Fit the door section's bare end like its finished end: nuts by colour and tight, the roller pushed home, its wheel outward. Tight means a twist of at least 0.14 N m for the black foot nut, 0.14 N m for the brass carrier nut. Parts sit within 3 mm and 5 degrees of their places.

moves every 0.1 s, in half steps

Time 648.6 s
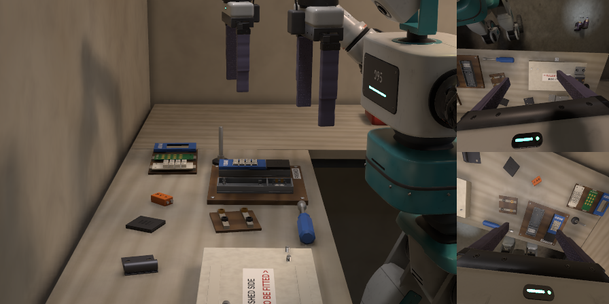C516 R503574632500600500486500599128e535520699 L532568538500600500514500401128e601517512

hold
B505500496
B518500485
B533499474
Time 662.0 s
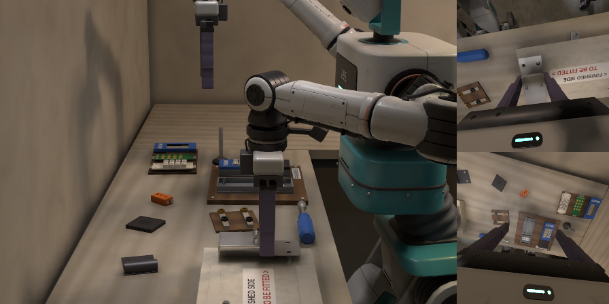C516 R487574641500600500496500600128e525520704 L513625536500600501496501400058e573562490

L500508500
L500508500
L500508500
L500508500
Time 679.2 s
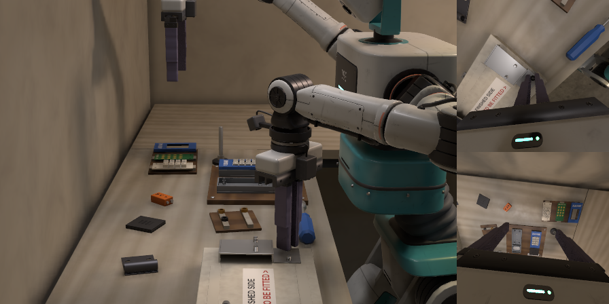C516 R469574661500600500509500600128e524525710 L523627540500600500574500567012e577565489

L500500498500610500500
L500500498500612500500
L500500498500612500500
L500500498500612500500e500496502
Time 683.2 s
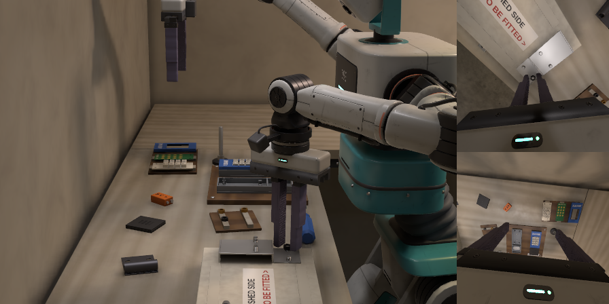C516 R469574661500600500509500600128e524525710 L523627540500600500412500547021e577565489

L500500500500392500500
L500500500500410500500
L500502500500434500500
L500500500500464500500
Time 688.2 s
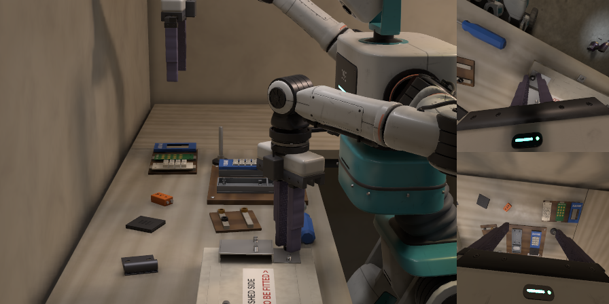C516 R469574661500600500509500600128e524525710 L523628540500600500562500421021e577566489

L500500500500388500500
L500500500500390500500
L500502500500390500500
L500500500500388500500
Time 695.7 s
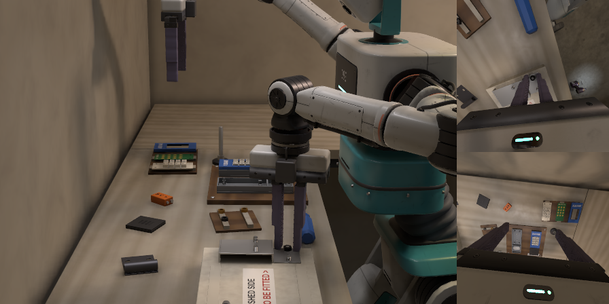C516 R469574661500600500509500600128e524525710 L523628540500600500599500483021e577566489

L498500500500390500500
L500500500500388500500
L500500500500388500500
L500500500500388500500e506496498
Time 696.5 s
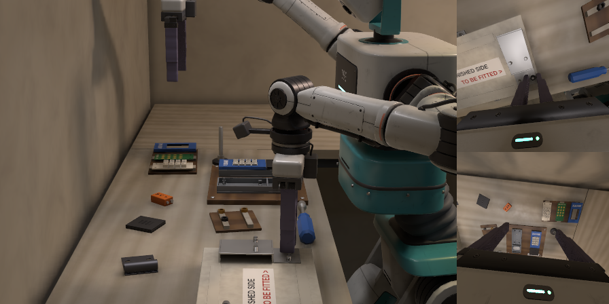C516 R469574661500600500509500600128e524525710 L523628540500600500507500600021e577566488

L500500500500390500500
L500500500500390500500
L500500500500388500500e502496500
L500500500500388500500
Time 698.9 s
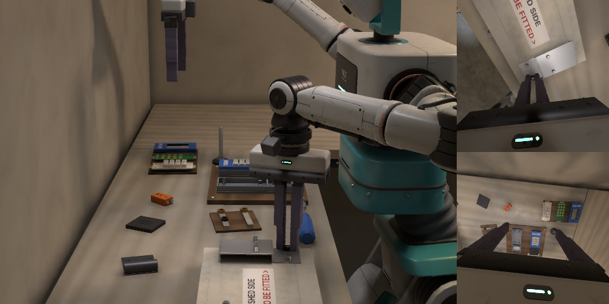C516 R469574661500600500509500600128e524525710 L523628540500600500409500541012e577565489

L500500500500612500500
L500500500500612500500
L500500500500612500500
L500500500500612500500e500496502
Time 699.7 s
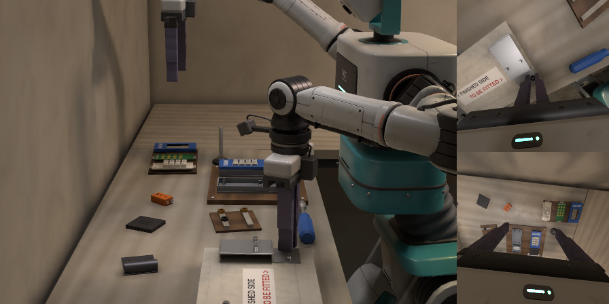C516 R469574661500600500509500600128e524525710 L523628540500600500550500586012e577566489

L500500500500610500500
L500500500500610500500e504494500
L500500500500612500500
L500500500500612500500
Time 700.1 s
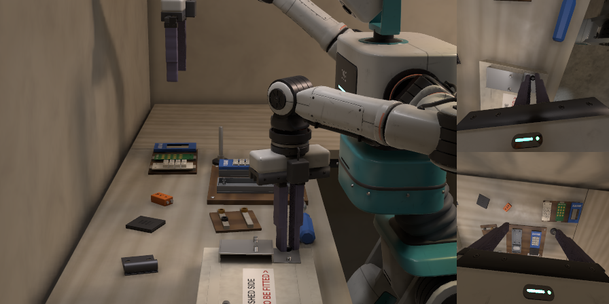C516 R469574661500600500509500600128e524525710 L523628540500600500598500521012e577565489

L500500500500612500500
L500500500500608500500
L500500500500582500500
L500500500500556500500
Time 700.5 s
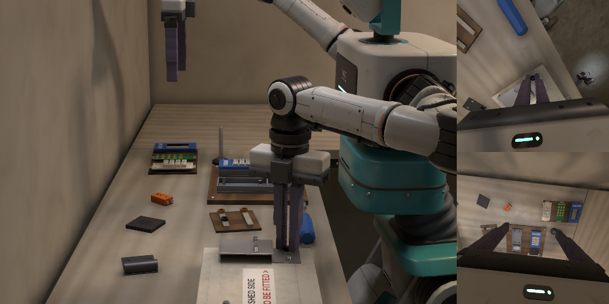C516 R469574661500600500509500600128e524525710 L523628540500600500586500449012e577566489

L500500500500548500500
L500500500500550500500
L500500500500544500500
L500500500500536500500
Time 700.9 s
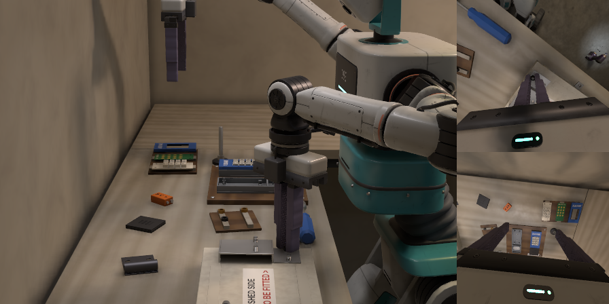C516 R469574661500600500509500600128e524525710 L523628540500600500563500423012e577566489

L500500500500530500500
L500500500500530500500
L500500500500530500500
L500500500500532500500
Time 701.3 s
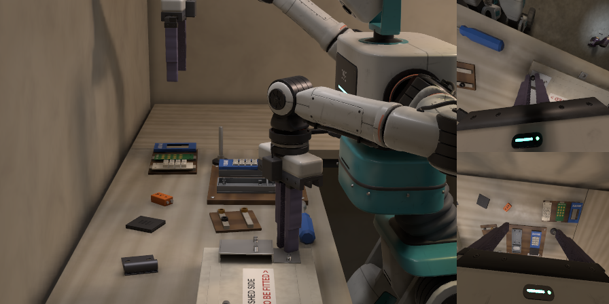C516 R469574661500600500509500600128e524525710 L523628540500600500545500411012e577566489

L500500500500532500500
L500500500500532500500e500494502
L500500500500530500500
L500500500500528500500
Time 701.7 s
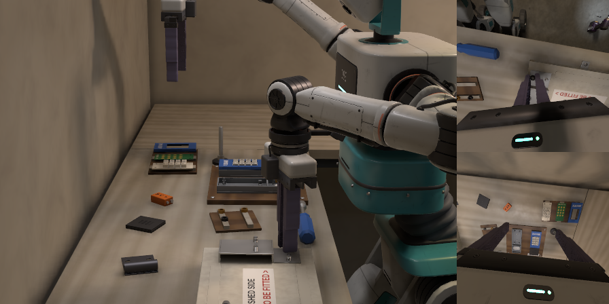C516 R469574661500600500509500600128e524525710 L523628540500600500525500403013e577566489

L502500500500518500500
hold
hold
L500500500500502500510
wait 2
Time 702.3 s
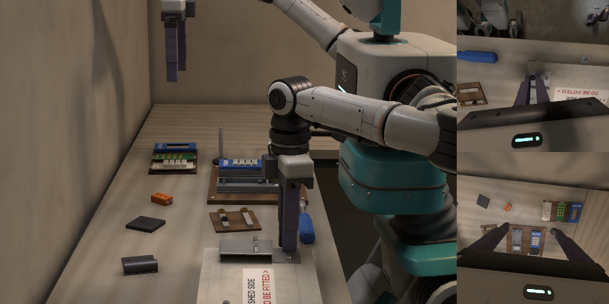C516 R469574661500600500509500600128e524525710 L523628540500600500517500401013e577566489

hold
hold
hold
L500496500
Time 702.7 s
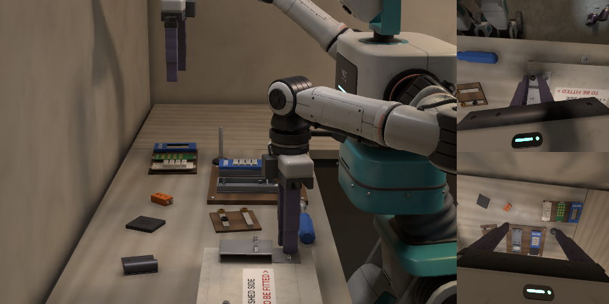C516 R469574661500600500509500600128e524525710 L523628540500600500517500401023e577566489

L500478500500498500500
L498458504500492500500
L489452521500470500500
L480458539500444500500e455450514
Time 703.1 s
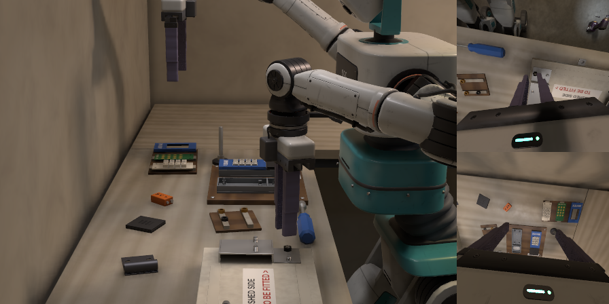C516 R469574661500600500509500600128e524525710 L521620543500600500532500405023e575563489

L471476553500424500500e443442521
L469492558500414500503e439446527
L469502560500410500500e436452531
L467502560502408500500e440454535
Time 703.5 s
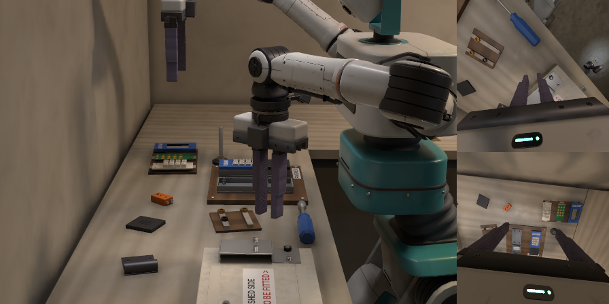C516 R469574661500600500509500600128e524525710 L515618556500600499582499443023e561550495

L467500560502408502500e442456541
L467498560502410502504e446458543
L469500560502410500500e447462547
L469500560502408500500e449464551
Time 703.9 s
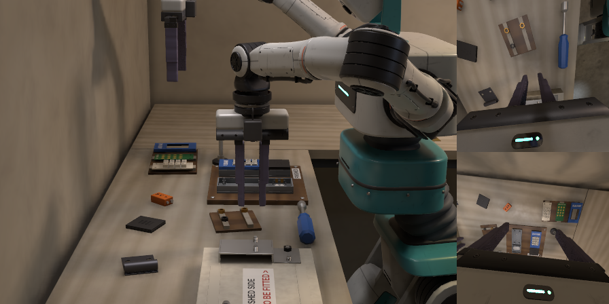C516 R469574661500600500509500600128e524525710 L508618569501600499600499508027e548541505

L469500560500408502500e453466554
L467500560500410502500e455466556
L469500560502410502500e461468558
L469504560502412502503e463472560
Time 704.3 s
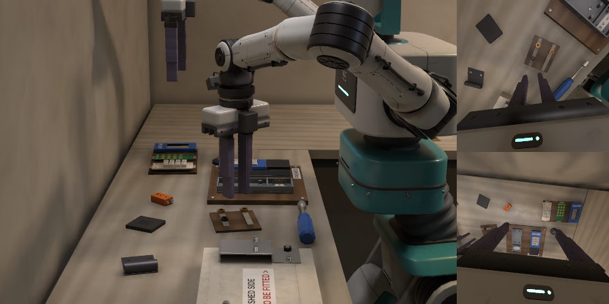C516 R469574661500600500509500600128e524525710 L501618582500600499573500569027e538533518

L471520555502420500500e463482558
L476538545502432500500
L485546525500458502500
L495542510500484502500
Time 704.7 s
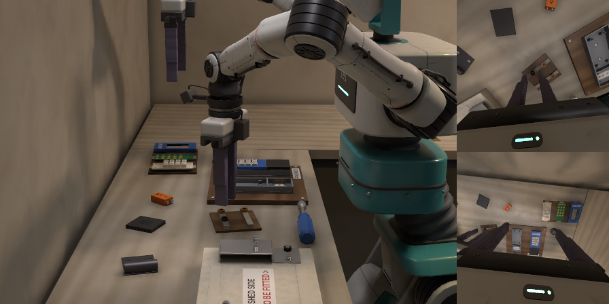C516 R469574661500600500509500600128e524525710 L496626590500600499539501592030e531531529

L500524502
hold
L500500500500500500500
hold
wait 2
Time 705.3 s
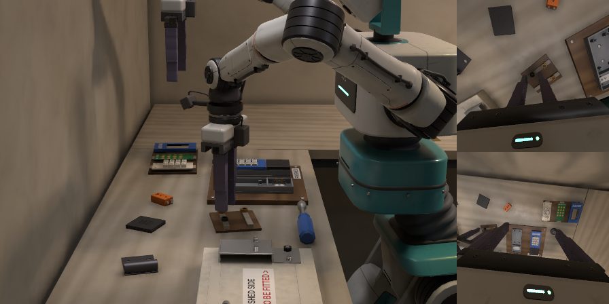C516 R469574661500600500509500600128e524525710 L496628590500600500539500592030e529532529

L498516498502498500500
L498530498
L498532498
L498522500
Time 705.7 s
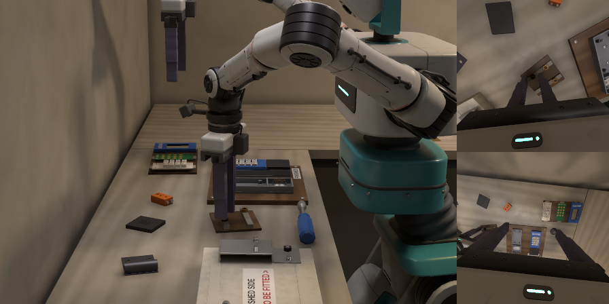C516 R469574661500600500509500600128e524525710 L496632590500600501538499593030e528535529

L500512500
hold
hold
L500500500500500500470
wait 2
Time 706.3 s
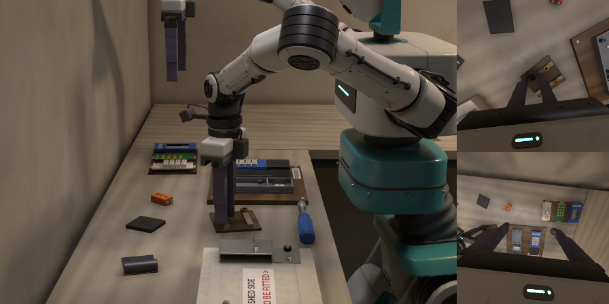C516 R469574661500600500509500600128e524525710 L496634590500600500538500593030e528535529

hold
hold
hold
hold
hold
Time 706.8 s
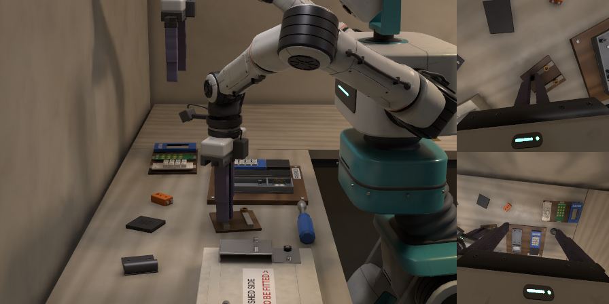C516 R469574661500600500509500600128e524525710 L496634590500600500538500593012e528535529

L500482500
L500458500500498500500
L505432490500488500500
L511420477500476500500
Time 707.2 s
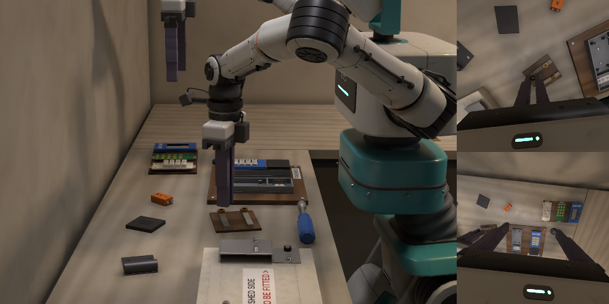C516 R469574661500600500509500600128e524525710 L496623588500600501532499595012e531532527

L522438455500452500500e554466467
L531466436498430498500e557486449
L534488426498420498500e554518433
L534498422500418498500e552540425
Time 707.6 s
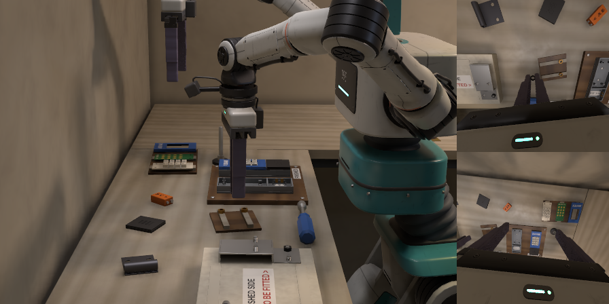C516 R469574661500600500509500600128e524525710 L503617575500600501481499598012e543530516

L534500424500418498500e552550427
L534500426498418500500e554554433
L534502424496420500500e557554441
L534502424498420498500e561560445
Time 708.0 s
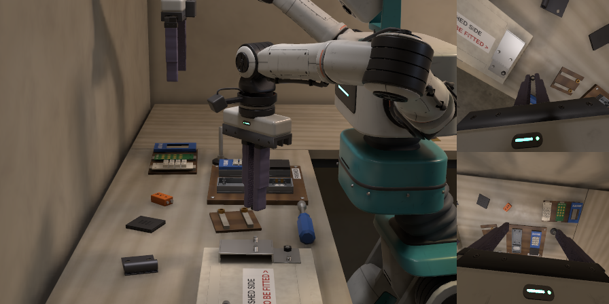C516 R469574661500600500509500600128e524525710 L510617558499600500428499569012e556542500

L534500424500418498500e567560451
L534500424498418498500
L536500424498418500500
L534500426498420500500
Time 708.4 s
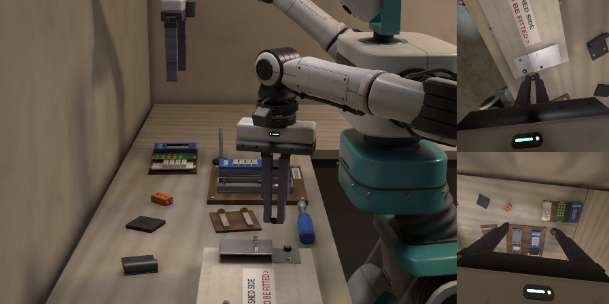C516 R469574661500600500509500600128e524525710 L518617541499600501401499514012e571556491

L532504432498426498500
L525510441498438498500
L516520461498460498500
L507526480498480500500
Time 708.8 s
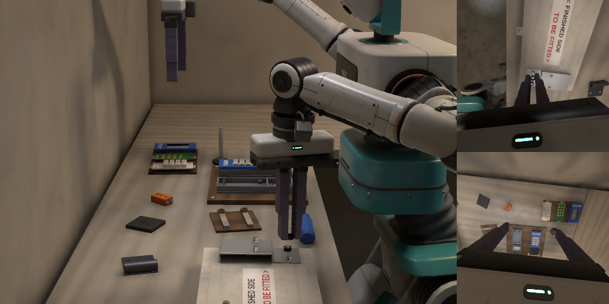C516 R469574661500600500509500600128e524525710 L523620531500600500403500476012e582568488

L502520494
hold
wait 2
L498502500
L498506500
